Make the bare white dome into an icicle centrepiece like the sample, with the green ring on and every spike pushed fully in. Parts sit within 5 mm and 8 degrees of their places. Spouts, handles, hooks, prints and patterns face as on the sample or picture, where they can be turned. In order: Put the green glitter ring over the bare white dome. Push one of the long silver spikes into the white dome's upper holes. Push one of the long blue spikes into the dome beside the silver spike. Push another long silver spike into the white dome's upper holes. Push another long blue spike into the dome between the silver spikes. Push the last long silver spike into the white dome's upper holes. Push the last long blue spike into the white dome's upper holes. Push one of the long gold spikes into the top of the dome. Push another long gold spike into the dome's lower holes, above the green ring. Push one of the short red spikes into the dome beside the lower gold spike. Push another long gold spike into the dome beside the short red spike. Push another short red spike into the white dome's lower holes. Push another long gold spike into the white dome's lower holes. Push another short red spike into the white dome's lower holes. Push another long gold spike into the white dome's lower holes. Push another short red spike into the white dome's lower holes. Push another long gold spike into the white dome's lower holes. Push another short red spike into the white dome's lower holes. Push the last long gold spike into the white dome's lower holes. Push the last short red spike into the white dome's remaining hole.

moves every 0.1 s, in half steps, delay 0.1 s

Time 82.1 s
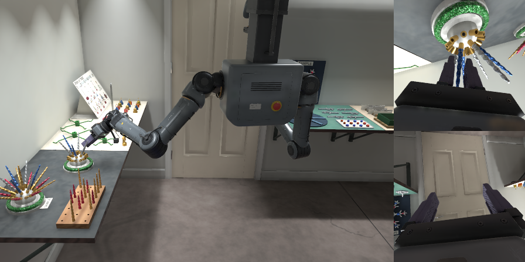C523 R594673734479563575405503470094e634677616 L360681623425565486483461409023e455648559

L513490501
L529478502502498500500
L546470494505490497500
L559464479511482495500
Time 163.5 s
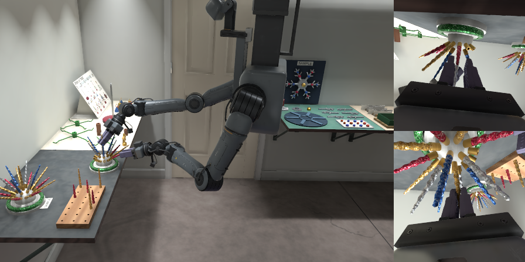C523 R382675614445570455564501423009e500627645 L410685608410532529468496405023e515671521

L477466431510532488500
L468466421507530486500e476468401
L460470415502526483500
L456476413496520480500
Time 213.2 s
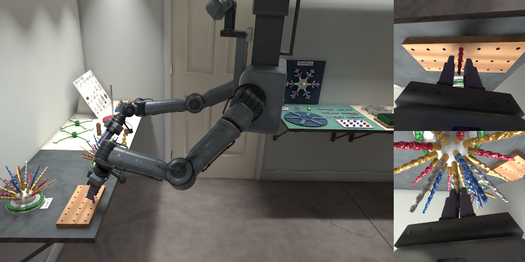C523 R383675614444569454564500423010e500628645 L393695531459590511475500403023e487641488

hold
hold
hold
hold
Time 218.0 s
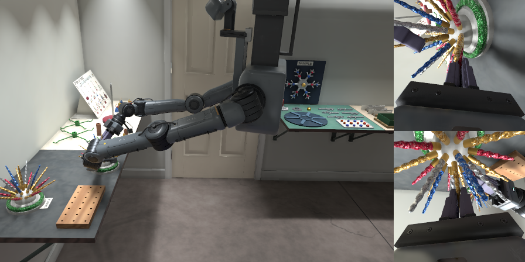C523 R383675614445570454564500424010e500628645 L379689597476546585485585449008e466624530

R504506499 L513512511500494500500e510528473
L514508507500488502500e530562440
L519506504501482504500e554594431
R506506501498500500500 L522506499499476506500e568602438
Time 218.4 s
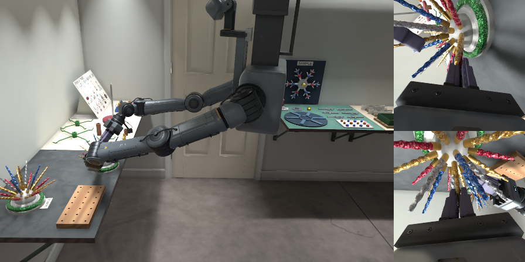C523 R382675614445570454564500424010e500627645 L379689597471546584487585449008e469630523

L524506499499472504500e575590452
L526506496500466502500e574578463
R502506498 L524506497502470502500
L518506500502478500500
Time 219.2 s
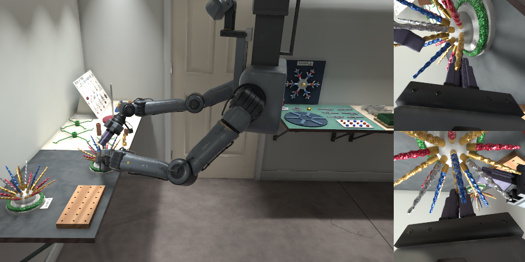C523 R383675614445570454564500423010e501628645 L384689596450546573501585447008e486652511

R506514499 L508508507
R504508499 L507506503
R502506500 L504504501
hold
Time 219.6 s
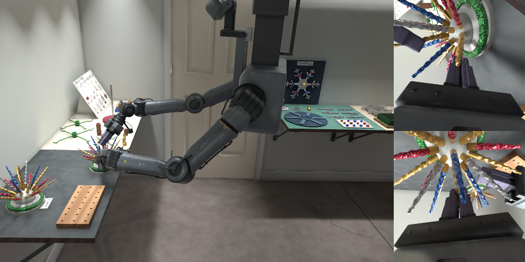C523 R383675614445569454564500423010e500628645 L384689596451547574501585447008e486651511

hold
R502506502500500500513 L504504501500502500515
hold
hold
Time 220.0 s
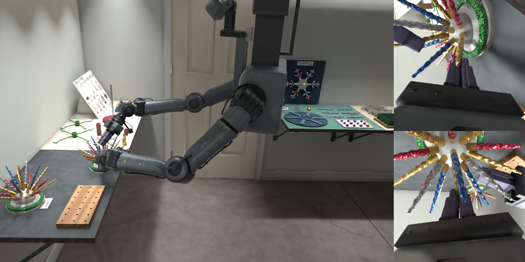C523 R383675614445569453565500424010e500627645 L384689596451546574501585447008e485651511

R502504500
R500498500
hold
hold
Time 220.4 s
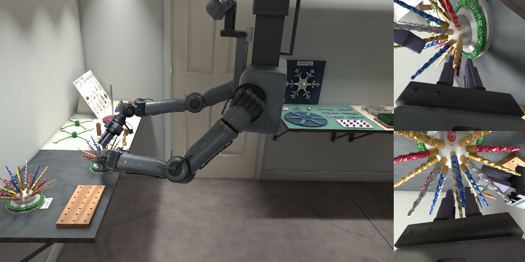C523 R383676614445570453564500424023e500627645 L385690596452547574501585447023e485651511

hold
hold
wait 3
L498498500
hold
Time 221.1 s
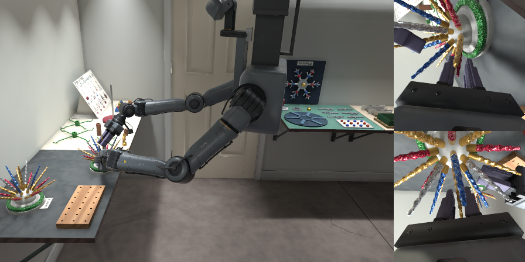C523 R383676614445569454564500424023e500627645 L385690596452547574501585447023e485651511

hold
R502498502 L502500498
R508488508 L508494492
R518476516499500504500 L518486482
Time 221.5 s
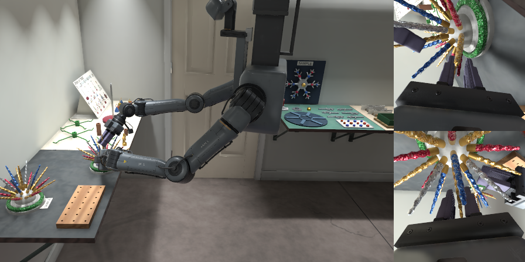C523 R384675615445569454564500424023e501629645 L385689596452547574501585447023e486651510

R532462532493498514500 L536476469500500498500
R550454542486496521500e551582501 L552468460
R571452544487496517500e556578492 L563462453500500498500
R589458531495498507540e548562495 L569460450500500498540
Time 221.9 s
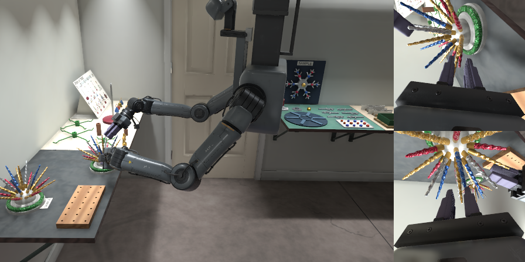C523 R394665622438559448566503425023e511645645 L395682587452548574502585447023e493654498

R598462515503500493540e535540500 L566460446500500500540
R595466501509502484540e514514517 L560462450502500502540
R569474497511502483540e502496573 L545472463500500502540
R546486496507500486540e499482615 L528482477500502502540
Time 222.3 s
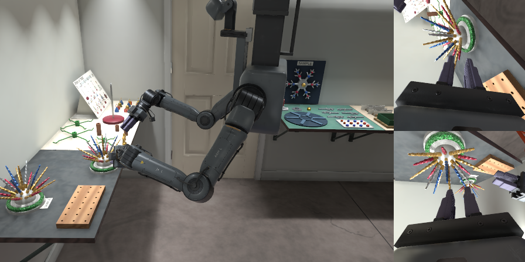C523 R413657623442566453564502423032e516650651 L409674576451548573502584446039e503654485

R529498502504500489540e500480592 L512490491500502502540
R515502501501500494540e499488541 L503496497500500500540
R505502495500498498533 L502500498500500500531
hold
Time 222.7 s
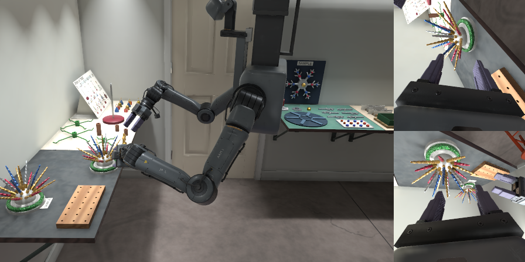C523 R417657623445570454564500423079e517648663 L410673575452547574501585447071e505654483

hold
hold
L500500500
hold
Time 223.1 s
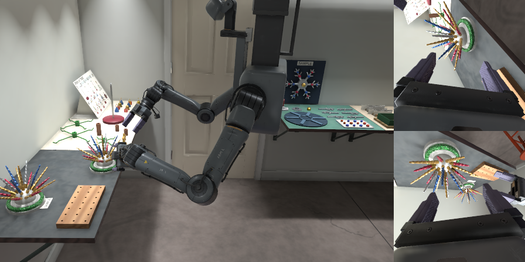C523 R417657623445570454564500424094e516648663 L410673575452547574501585447094e505654483

hold
hold
hold
hold
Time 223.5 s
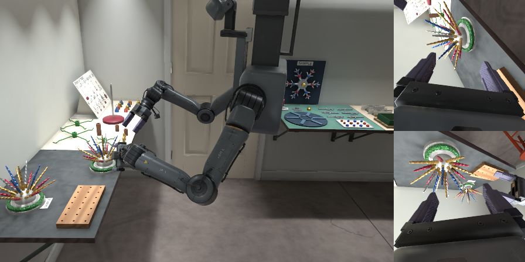C523 R417657623445570454564500424094e516648663 L410673575452547574501585447094e505654483

hold
hold
hold
hold
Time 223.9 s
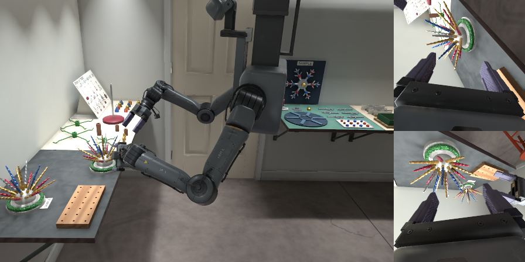C523 R417657623445570454564500424094e516648663 L410673575452547574501585447094e505654483

done
